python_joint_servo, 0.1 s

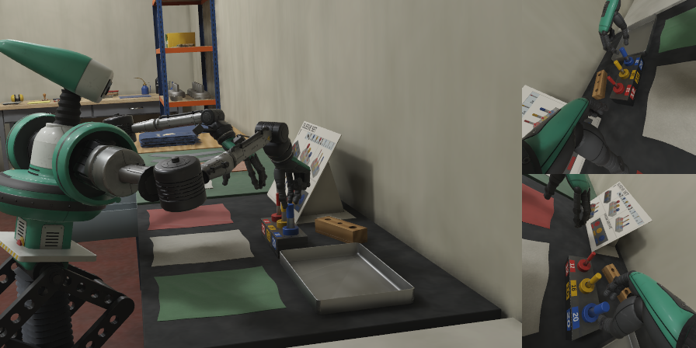R joints 67 85 -44 110 92 -63 -3, 520 -347 139, 2 0 -100, 89 45 2, 34, tips 15 23 124, 24 71 125, 7 71 125, -10 40 66, -22 39 60. L joints 104 23 -83 83 96 -61 -9, 566 -56 136, -1 1 -100, -38 92 1, 96, tips 15 12 123, 21 -106 124, 4 -106 125, -13 -107 122, -28 -104 102. Torso joints 172. Base. Camera -471 -1638 526, 56 80 -19, 81 -58 -5
right.servo_j([1.165, 1.479, -0.768, 1.916, 1.608, -1.097, -0.058])
right.gripper.move(0.034)
right.move_thumb(0.015, 0.023, 0.124)
right.move_index(0.024, 0.071, 0.125)
right.move_middle(0.007, 0.071, 0.125)
right.move_ring(-0.010, 0.040, 0.066)
right.move_little(-0.022, 0.039, 0.060)
left.servo_j([1.811, 0.408, -1.454, 1.449, 1.670, -1.070, -0.154])
left.gripper.move(0.096)
left.move_thumb(0.015, 0.012, 0.123)
left.move_index(0.021, -0.106, 0.124)
left.move_middle(0.004, -0.106, 0.125)
left.move_ring(-0.013, -0.107, 0.122)
left.move_little(-0.028, -0.104, 0.102)
torso.move(0.172)
base.move(0.000, 0.000, 0.000)

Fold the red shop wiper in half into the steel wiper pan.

right.servo_j([1.220, 1.446, -0.723, 1.893, 1.619, -1.198, -0.050])
right.move_index(0.023, 0.071, 0.125)
right.move_little(-0.021, 0.039, 0.060)
